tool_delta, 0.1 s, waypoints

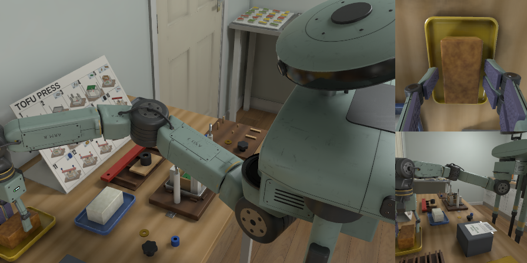R -456 747 735, 0 100 0, -90 0 44, 66. Base. Camera 802, 1 54 84, 100 -1 0

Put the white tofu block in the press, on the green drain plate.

R500501487500500500500 B500500500
